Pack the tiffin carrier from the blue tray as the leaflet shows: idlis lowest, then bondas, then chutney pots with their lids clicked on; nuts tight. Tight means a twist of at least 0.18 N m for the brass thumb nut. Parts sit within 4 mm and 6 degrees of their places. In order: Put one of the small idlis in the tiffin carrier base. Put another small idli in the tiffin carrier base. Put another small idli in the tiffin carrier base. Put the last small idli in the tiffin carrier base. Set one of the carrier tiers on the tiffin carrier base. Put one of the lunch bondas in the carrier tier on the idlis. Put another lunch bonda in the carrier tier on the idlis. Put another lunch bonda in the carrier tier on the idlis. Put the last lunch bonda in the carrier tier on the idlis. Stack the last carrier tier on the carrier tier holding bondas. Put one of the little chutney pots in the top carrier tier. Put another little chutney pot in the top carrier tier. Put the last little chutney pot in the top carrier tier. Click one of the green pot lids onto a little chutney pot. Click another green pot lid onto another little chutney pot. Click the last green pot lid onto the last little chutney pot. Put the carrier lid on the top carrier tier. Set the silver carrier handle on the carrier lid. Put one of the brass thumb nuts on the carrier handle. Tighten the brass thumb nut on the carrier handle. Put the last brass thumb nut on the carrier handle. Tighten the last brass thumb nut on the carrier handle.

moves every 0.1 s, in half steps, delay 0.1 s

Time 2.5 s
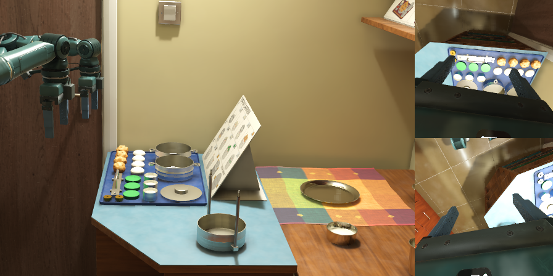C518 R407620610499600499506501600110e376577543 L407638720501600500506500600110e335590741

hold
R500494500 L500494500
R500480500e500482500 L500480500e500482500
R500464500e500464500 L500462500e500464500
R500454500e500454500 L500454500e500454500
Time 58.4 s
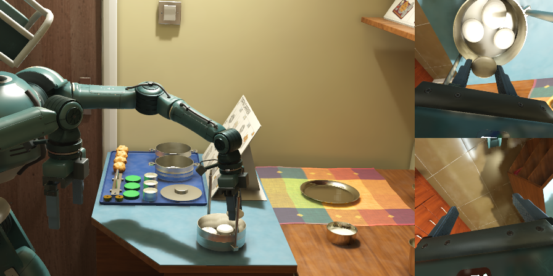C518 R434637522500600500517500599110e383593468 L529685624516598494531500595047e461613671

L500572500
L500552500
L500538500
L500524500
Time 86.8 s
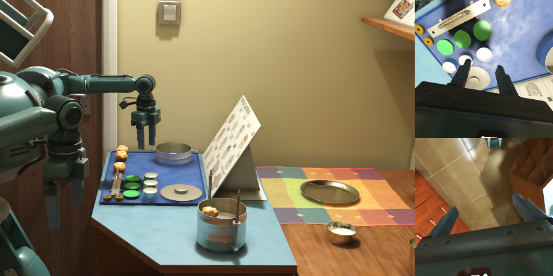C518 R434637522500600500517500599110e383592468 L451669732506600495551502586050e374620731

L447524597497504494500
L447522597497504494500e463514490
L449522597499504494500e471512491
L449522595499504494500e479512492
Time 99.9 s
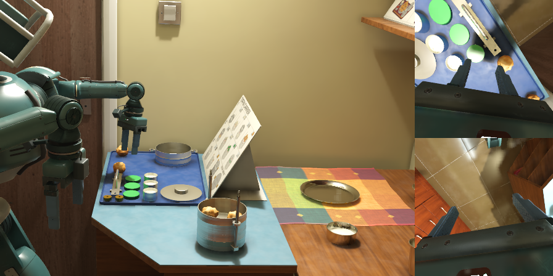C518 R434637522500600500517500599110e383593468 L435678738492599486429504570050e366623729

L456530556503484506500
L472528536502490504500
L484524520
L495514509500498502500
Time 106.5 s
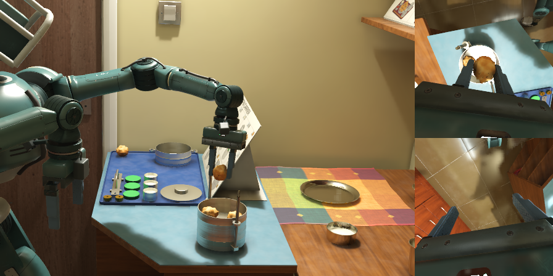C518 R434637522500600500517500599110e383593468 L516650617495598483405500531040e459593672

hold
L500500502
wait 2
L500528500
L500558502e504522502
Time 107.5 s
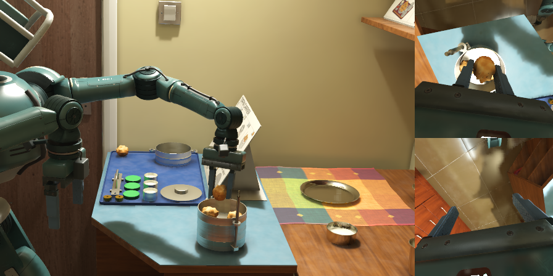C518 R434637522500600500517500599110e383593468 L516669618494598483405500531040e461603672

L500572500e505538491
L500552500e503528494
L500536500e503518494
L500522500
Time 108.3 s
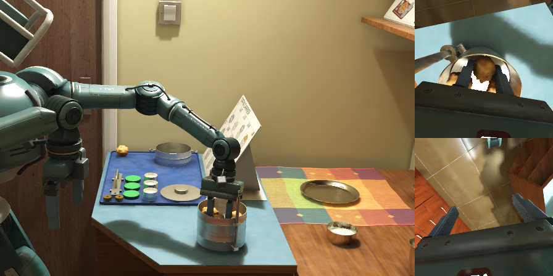C518 R434637522500600500517500599110e383593468 L516686618495598483405501531040e461610670

L500500500500500500511
hold
hold
hold
hold
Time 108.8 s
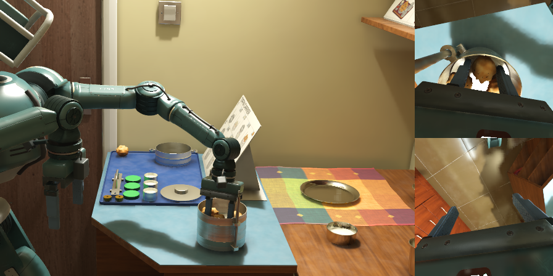C518 R434637522500600500517500599110e383593468 L516686618495598483405501531051e461610670

hold
L500476500
L498448502
L495418509
L489406524502500500500
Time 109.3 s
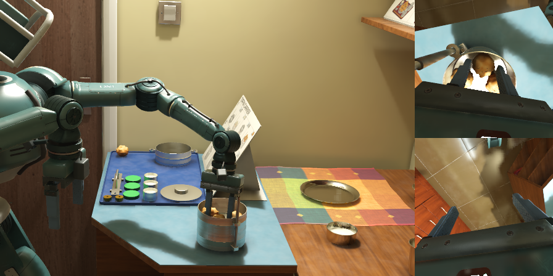C518 R434637522500600500517500599110e383593468 L516676618495598482405501531051e461605673

L477408547504500500500e480442553
L466420567506500499500e470444568
L461426579506500499500
L460432583504500500500
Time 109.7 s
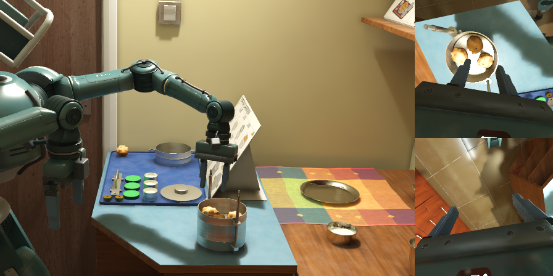C518 R434637522500600500517500599110e383593468 L509658631496599486405501531051e454594687

L456446588506500499500
L451464595506500499500
L449486599506500499500e441498580
L450502603506500499500e437504576
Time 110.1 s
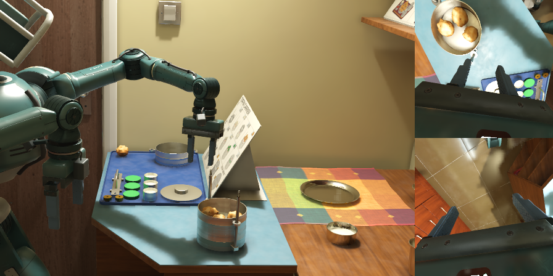C518 R434637522500600500517500599110e383593468 L499650650498599489405502531051e442591704

L450516603506502499500
L448520603506502499500
L448522601506500499500
L450522601506500499500
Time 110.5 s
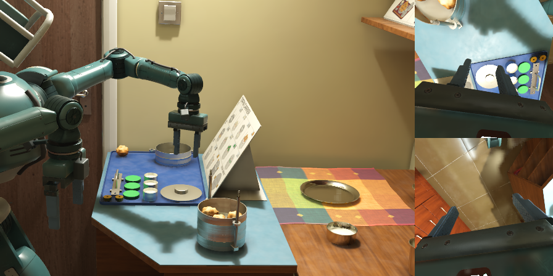C518 R434637522500600500517500599110e383593468 L488653672500600493405502532051e427596719

L450524601506500501500
L450524601506500499500
L450522601506500499500
L450522601506500499500
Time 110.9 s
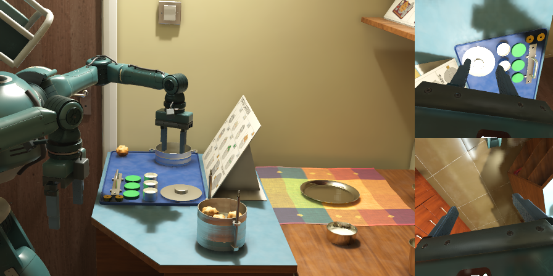C518 R434637522500600500517500599110e383593468 L476658693500600497405501532051e409606729

L450522601506500499500
L450522601506500499500
L450522601506500499500e423548509
L450522601506500499500e428550503
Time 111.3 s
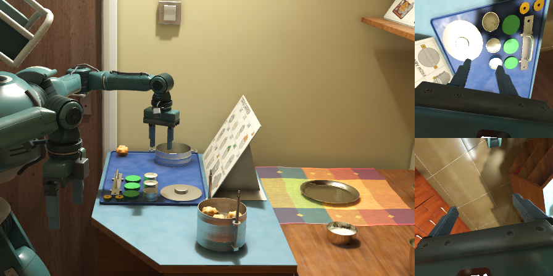C518 R434637522500600500517500599110e383593468 L465663715501600501405501532051e392616732

L450522601506500499500
L449522599506500497500
L450522601508500499500
L450520601508500499500e451524492
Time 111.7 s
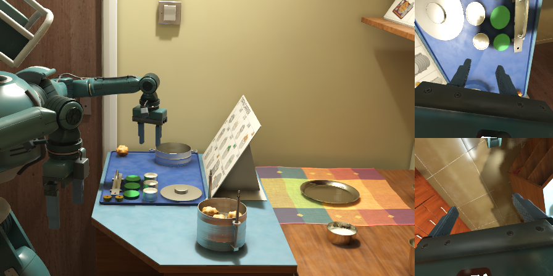C518 R434637522500600500517500599110e383593468 L454668736503600505405501532051e378623731

L450522601506500497500e459522491
L450522601506500497500e461516491
L450522601506500499500e467508492
L452522601506500499500e477504495
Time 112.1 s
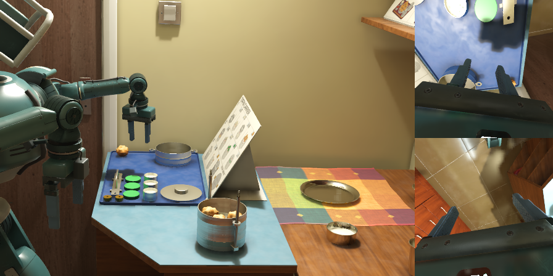C518 R434637522500600500517500599110e383593468 L443673757504600509405501532051e370627729

L450522601506500497500e483504496
L452520601508500497500e490504497
L451520599e498502498
L453520596506500499500
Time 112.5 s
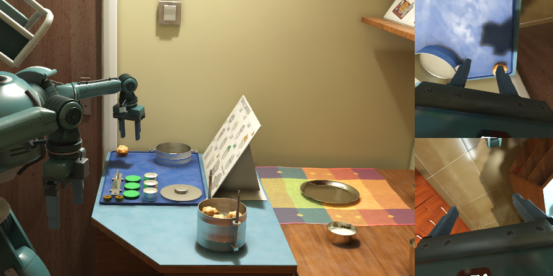C518 R434637522500600500517500599110e383593468 L431677779505599512405501532051e368628728

L462522583506500499500
L469526564506500499500
L483524540
L493522523
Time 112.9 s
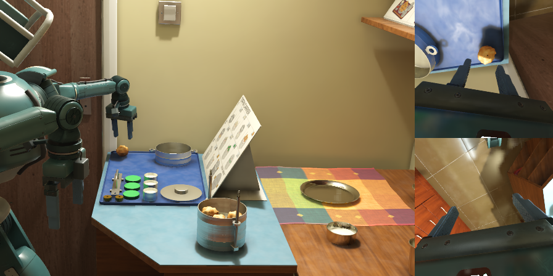C518 R434637522500600500517500599110e383593468 L424683793506599515405501532051e370627729

L499512510
L500504502
hold
hold
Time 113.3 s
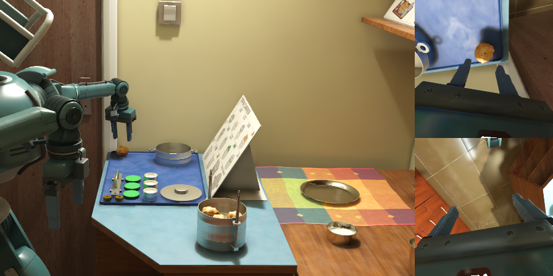C518 R434637522500600500517500599110e383593468 L424684794506599516405501532051e371627729

L500524500502500500503
L500548500
L500560500
L502556500
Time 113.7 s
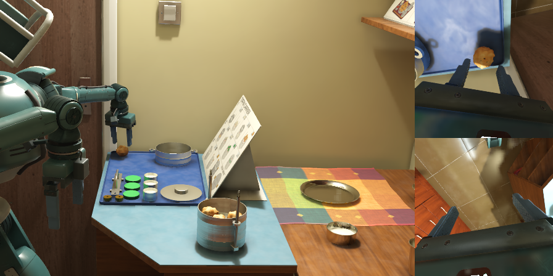C518 R434637522500600500517500599110e383593468 L424693794506598516405500532054e371629728

L500542500
L500528500
L500514500
hold
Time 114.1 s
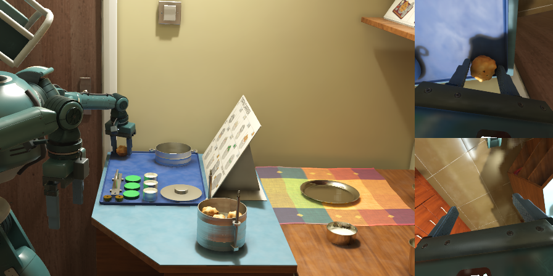C518 R434637522500600500517500599110e383593468 L424699794506598517405500532054e373631728

hold
L500500500500500500497
hold
hold
L500500500500500500497
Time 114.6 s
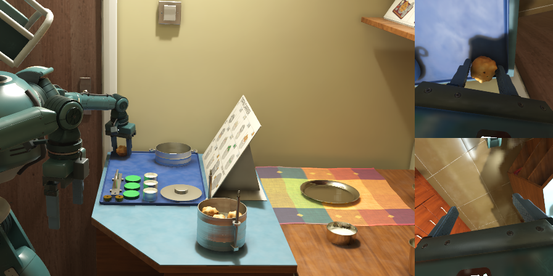C518 R434637522500600500517500599110e383593468 L424699794506598517405500532051e373631728

hold
L500500500500500500497
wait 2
L500500500500500500497
hold
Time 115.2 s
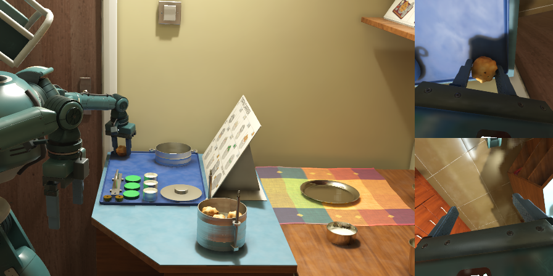C518 R434637522500600500517500599110e383593468 L424699794506598517405500532044e373631728

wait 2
L500500500500500500497
L500500500500500500496
L500500500500500500508
hold
L500498500500500500508
L502478496
L507456487e486496500
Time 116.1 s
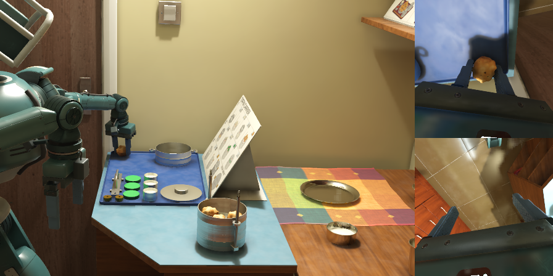C518 R434637522500600500517500599110e383593468 L424699794506598517405500532041e372630728

L523446461
L540450433
L552458415
L555466409
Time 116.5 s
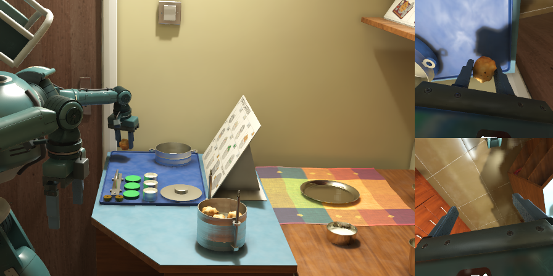C518 R434637522500600500517500599110e383593468 L430688784506598517405500532041e368629728

L557470406498500500508
L557472406e512500503
L559470404e519500504
L559470404e527494507
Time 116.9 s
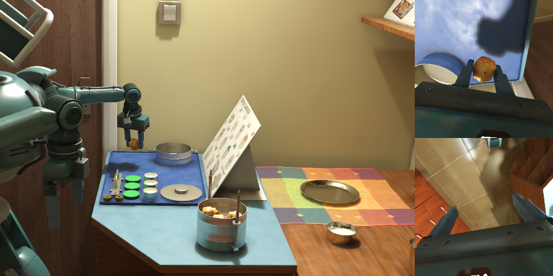C518 R434637522500600500517500599110e383593468 L442681764506598517405500532040e370629728

L557470404e535486510
L557470406e541484509
L557470406
L557470406
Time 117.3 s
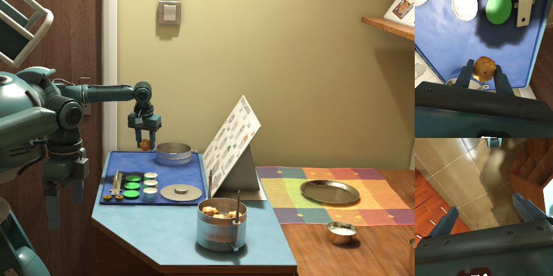C518 R434637522500600500517500599110e383592468 L455675744506598517405500532040e378625730

L557472404498498500500
L557470406
L557470406
L555470409
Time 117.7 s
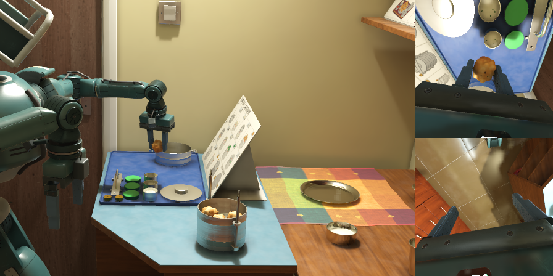C518 R434637522500600500517500599110e383592468 L467668724505599516405500531040e393616732

L555470407
L557470406
L557468404
L557470406
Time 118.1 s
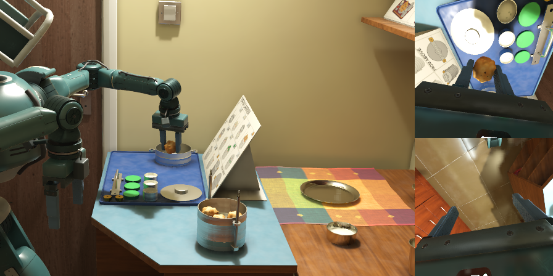C518 R434637522500600500517500599110e383592468 L480662704505599516405500531040e412604727

L557470406500500498500
L557470406
L555470407
L555468407
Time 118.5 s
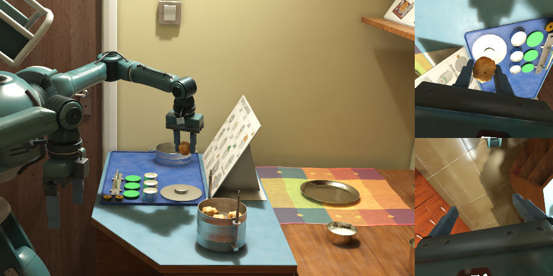C518 R434637522500600500517500599110e383592468 L492656684505599516405500531040e430595717

L555468407e570464427
L555470407e567466419
L557474406
L557478406
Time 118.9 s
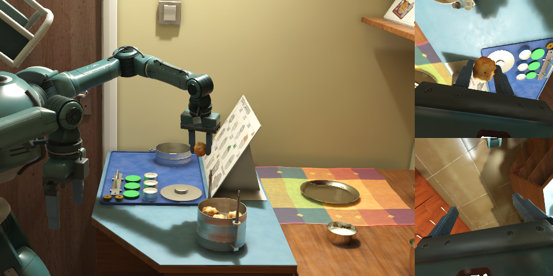C518 R434637522500600500517500599110e383593468 L505649665505599516405500531040e445589700

L557486406
L555494407
L548504418
L540510435
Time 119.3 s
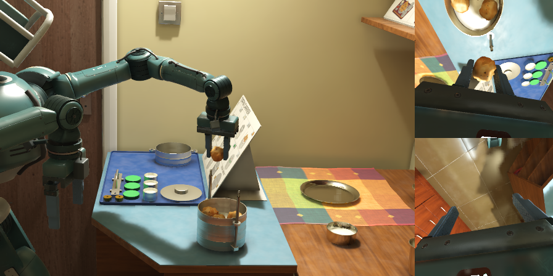C518 R434637522500600500517500599110e383593468 L517647645505599516405500531040e456589680

L527516458
L515518476e510506469
L507512491
hold
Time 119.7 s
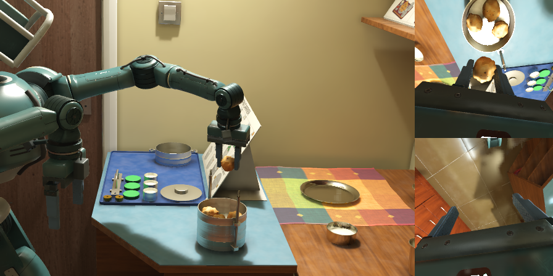C518 R434637522500600500517500599110e383593468 L522650637505599516405500531040e459591672

hold
L500528502
L500558500
L500588502
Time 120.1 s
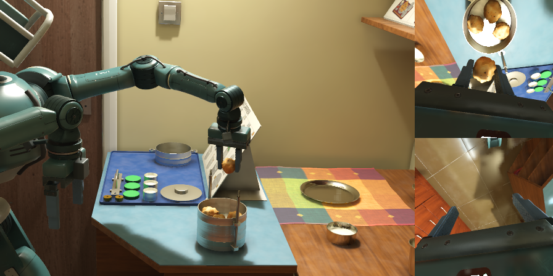C518 R434637522500600500517500599110e383593468 L522654637506599516405500531040e459594672

L502602502e509544495
L500604500e509546491
L500594500e509546489
L498574500e507540491
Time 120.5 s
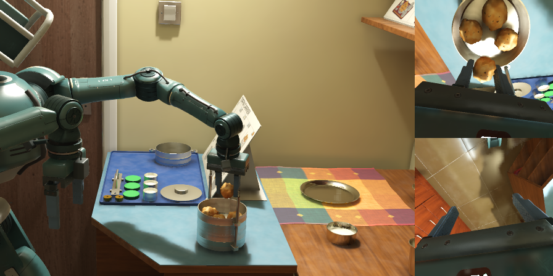C518 R434637522500600500517500599110e383593468 L522675637505599516405500531040e461604671

L500552500e503528494
L500534500e503518494
L500522500
L500512500
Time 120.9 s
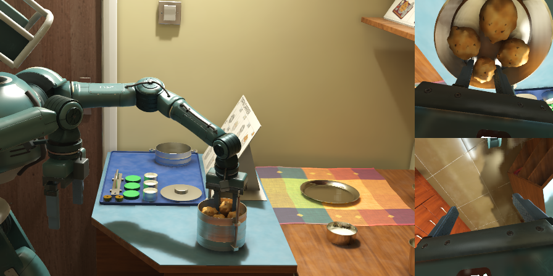C518 R434637522500600500517500599110e383593468 L522685637506599516405500531040e462608670

L500504500
hold
hold
L500502500500500500511
hold
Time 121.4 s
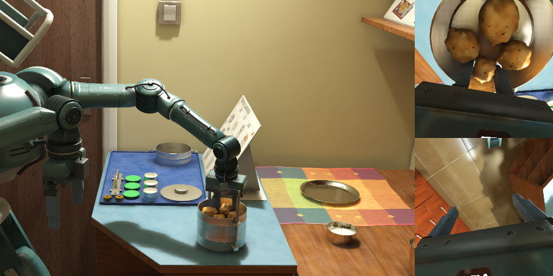C518 R434637522500600500517500599110e383593468 L522686637506599516405500531040e462608670

hold
hold
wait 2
L500474500
L500446500
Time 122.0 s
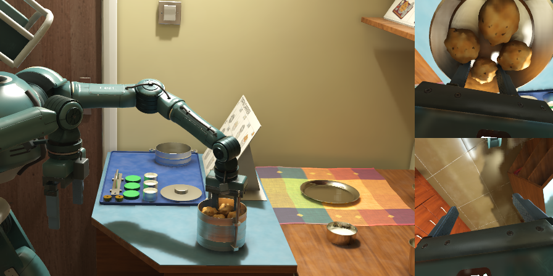C518 R434637522500600500517500599110e383593468 L522686637506599516405500531051e462607670

L500416502500504502500
L498398502500510504500e492450513
L497388506498520504500e490444517
L493390513499528506500e486444520
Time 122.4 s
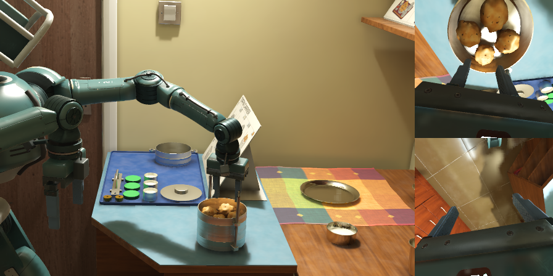C518 R434637522500600500517500599110e383593468 L522667637505599516407499536051e460597673

L486410532499534508500
L478436551499538508500
L469470576499538506500
L463496595499538506500
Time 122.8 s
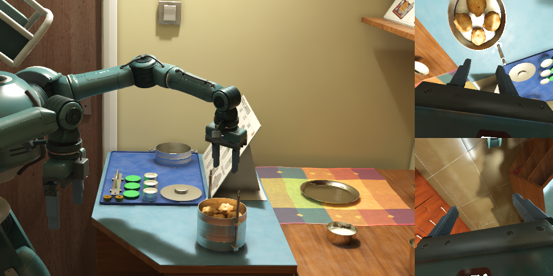C518 R434637522500600500517500599110e383593468 L518650645505599513419496559051e454590685

L458514604499538506500
L458520602499536506500e448510587
L458520602499536506500e445510579
L458520602499536506500
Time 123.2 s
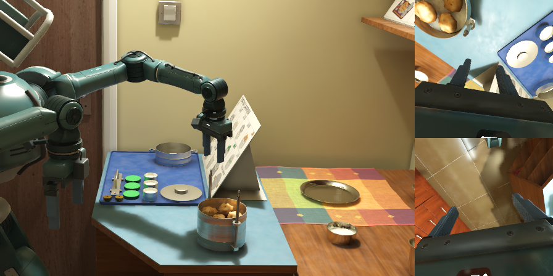C518 R434637522500600500517500599110e383593468 L509653667505599511439494579051e443593704

L458522604499538506500
L458522604499538506500
L458522604499538506500
L458520602499536506500
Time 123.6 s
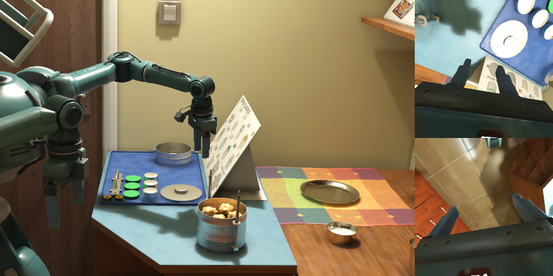C518 R434637522500600500517500599110e383593468 L500657689504600508463493593051e429599718

L458522602498536504500
L458522602498538504500
L458522604498538504500
L458520602498538504500
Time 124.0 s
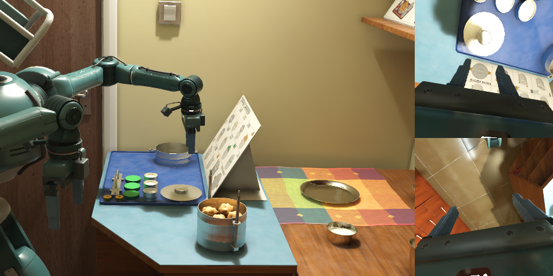C518 R434637522500600500517500599110e383593468 L490662711503600506490494599051e415605726

L458520602498538504500
L458520602498538504500
L458522602498538502500
L458522604498538502500
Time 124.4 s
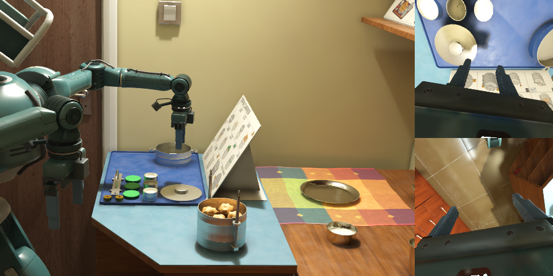C518 R434637522500600500517500599110e383593468 L481666732502600504518496598051e404609730

L458522604498538502500
L458520602498538502500
L458520600498536502500
L459520598498536502500
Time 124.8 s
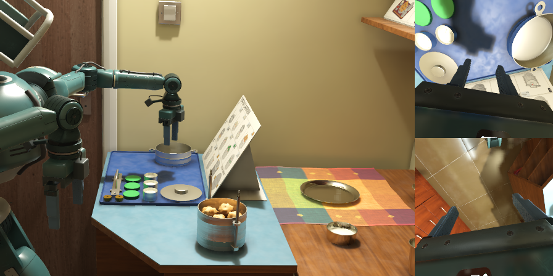C518 R434637522500600500517500599110e383593468 L471671754501600501544498590051e399611731

L466524585498532502500
L474526568500526500500
L483526542500516500500
L493522523500508500500
